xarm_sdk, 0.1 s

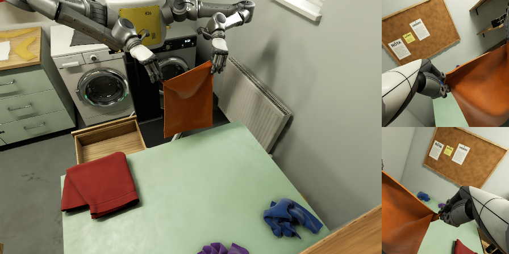R 596 -53 1212, 33 24 -91, 91 17 37, 0, tips 19 50 133, 28 58 137, 6 47 131, -11 51 131. L 595 221 1187, 33 -23 -91, -91 16 -37, 0, tips 19 -52 133, 28 -60 137, 5 -41 130, -11 -51 132. Base. Camera 1325 -239 1748, -59 29 -75, 39 92 5
right.set_servo_cartesian([596.1, -53.4, 1211.9, 157.8, -9.3, 104.3])
right.set_gripper_position(0)
right.move_thumb(18.6, 50.3, 132.8)
right.move_index(27.5, 58.3, 136.9)
right.move_middle(6.2, 46.6, 131.4)
right.move_ring(-11.1, 51.0, 131.0)
left.set_servo_cartesian([595.2, 221.4, 1186.7, -157.8, -9.3, -103.6])
left.set_gripper_position(0)
left.move_thumb(18.9, -51.9, 132.8)
left.move_index(27.8, -60.3, 137.5)
left.move_middle(5.4, -41.0, 129.7)
left.move_ring(-11.2, -51.3, 131.6)
base.move(0.0, 0.0, 0.0)

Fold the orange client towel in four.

right.set_servo_cartesian([596.6, -53.5, 1211.6, 157.9, -9.3, 104.2])
right.move_thumb(23.5, 86.4, 110.3)
right.move_index(18.2, 28.4, 122.8)
right.move_middle(5.4, 42.0, 128.1)
left.set_servo_cartesian([595.7, 221.5, 1186.5, -157.9, -9.2, -103.6])
left.move_thumb(23.9, -87.7, 110.3)
left.move_index(17.9, -29.0, 122.1)
left.move_middle(4.8, -39.5, 128.1)
left.move_ring(-11.2, -51.8, 131.6)
base.move(-0.2, 0.0, 0.0)
